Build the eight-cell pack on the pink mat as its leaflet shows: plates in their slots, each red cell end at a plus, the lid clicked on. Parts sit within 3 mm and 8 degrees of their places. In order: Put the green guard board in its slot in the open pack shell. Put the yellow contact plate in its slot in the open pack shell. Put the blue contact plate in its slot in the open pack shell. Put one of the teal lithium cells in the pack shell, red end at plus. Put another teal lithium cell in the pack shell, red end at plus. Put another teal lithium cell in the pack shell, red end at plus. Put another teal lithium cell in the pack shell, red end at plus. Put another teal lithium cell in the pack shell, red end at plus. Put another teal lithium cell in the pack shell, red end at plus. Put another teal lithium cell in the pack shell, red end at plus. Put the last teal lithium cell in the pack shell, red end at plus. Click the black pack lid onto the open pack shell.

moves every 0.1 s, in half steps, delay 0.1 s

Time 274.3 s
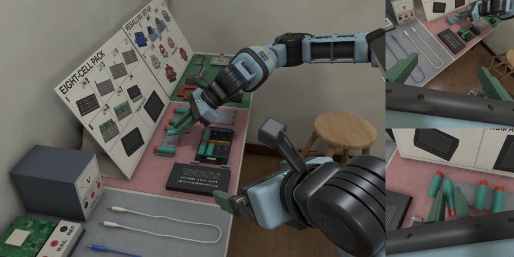C535 R488645452429569484472493596017e580609516 L522592344470559574590491544110e588609272

R533500505506464503500
R531500506506464503500
R530500504506462503500
R533500505506462503500
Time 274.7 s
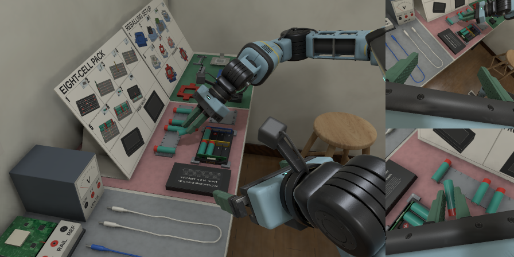C535 R495645453433567468447487583017e587607525 L522592344470559574590491544110e588609272

R533500505506464503500
R533500505506464503500
R533500505506462503500
R533500505506462503500
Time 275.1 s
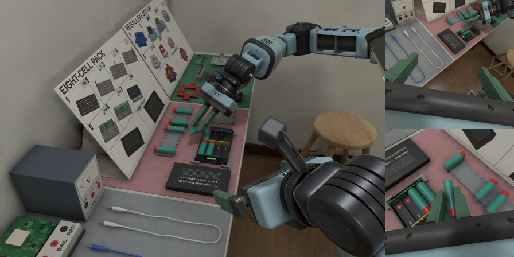C535 R502645455442567454426481565017e592605530 L522592344470559574590491544110e588609272

R533500505506462503500
R533500507506462503500
R533504507506462503500
R533508507506462503500
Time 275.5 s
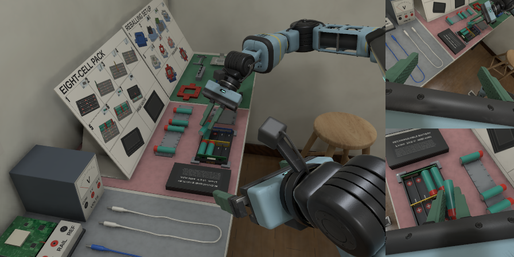C535 R509645456455568442412476541017e596605534 L522592344470559574590491544110e588609272

R531510506504466504500
R522512502504476502500
R514512501502486502500
hold
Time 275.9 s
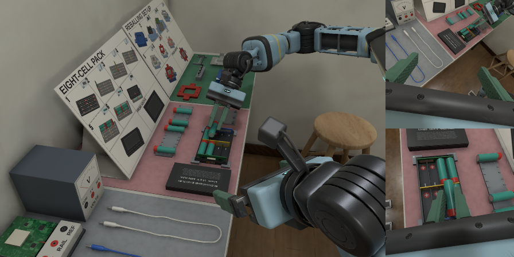C535 R514647457465569436406473522017e598607535 L522592344470559574590491544110e588609272

hold
hold
R500504500502500500500
R498508502
R498514502e498500498
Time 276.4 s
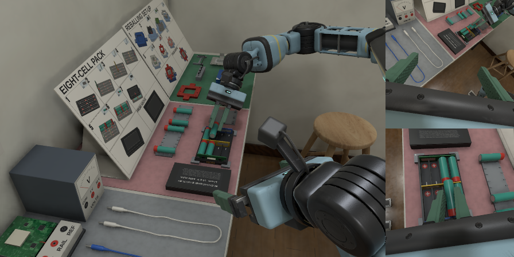C535 R514648457465569437406472522017e598607535 L522592344470559574590491544110e588609272

R500518500e498500498
R502516500
R502514500
R500508500
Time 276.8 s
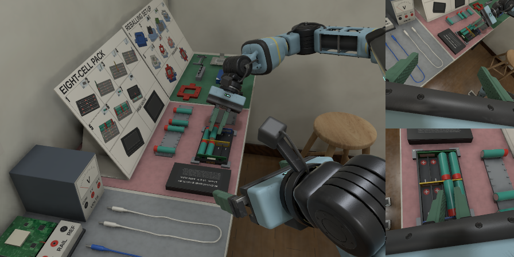C535 R514651457465569437406472522017e598608534 L522592344470559574590491544110e588609272

hold
hold
R500500500500500500514
R500500500500500500510
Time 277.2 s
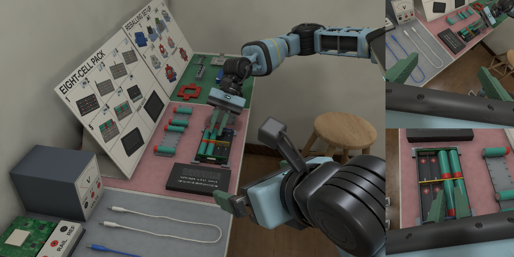C535 R514652457465569437406473522017e598608534 L522592344470559574590491544110e588609272

hold
hold
R500496500500502498500
R500480500498508498500
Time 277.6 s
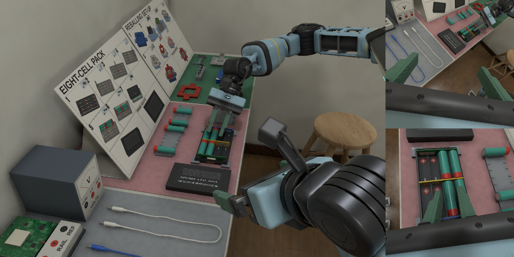C535 R514652457465569437406473522027e598608534 L522592344470559574590491544110e588609272

R496464502498518498500
R489466513496528498500
R482476522494534497500
R478486528494536495500
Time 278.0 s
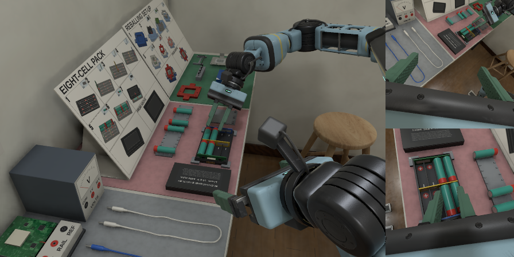C535 R513646459457568441411475538027e599604536 L522592344470559574590491544110e588609272

R475492532494538497500
R475496532494538497500
R475498532494536497500
R475500534496536496500e498492500
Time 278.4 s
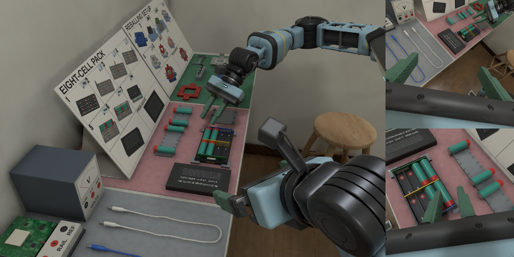C535 R507644466444568452424481562027e600603537 L522592344470559574590491544110e588609272

R475500536496538494500
R475496534494538497500
R477500534494538497500
R475500534494538497500
